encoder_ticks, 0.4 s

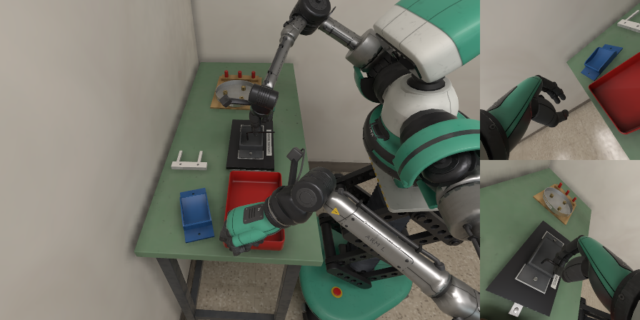R joints 131 17 -120 101 105 -102 161, 455 -104 106, 1 1 -100, 2 -100 -1, 0, tips 15 39 124, 24 54 125, 6 53 125, -10 43 56, -22 41 51. L joints 50 89 -24 125 77 -74 37, 464 332 169, 0 1 -100, -100 1 0, 21, tips 15 -29 124, 24 -65 125, 6 -64 125, -10 -40 66, -22 -39 60. Torso joints 211. Base. Camera 448 622 695, 6 -70 -71, -100 -7 -2
3538,2245,687,3201,3245,887,3875,0,15,39,124,24,54,125,6,53,125,-10,43,56,-22,41,51,2618,3064,1772,3473,2928,1209,2465,21,15,-29,124,24,-65,125,6,-64,125,-10,-40,66,-22,-39,60,211,0,0,2048

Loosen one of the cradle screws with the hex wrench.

3527,2171,702,3202,3298,900,3948,0,15,54,118,22,45,122,5,45,121,-10,43,56,-22,41,51,2617,3063,1771,3473,2925,1209,2465,21,15,-29,124,24,-64,125,6,-65,125,-10,-40,66,-22,-39,60,212,0,0,2048
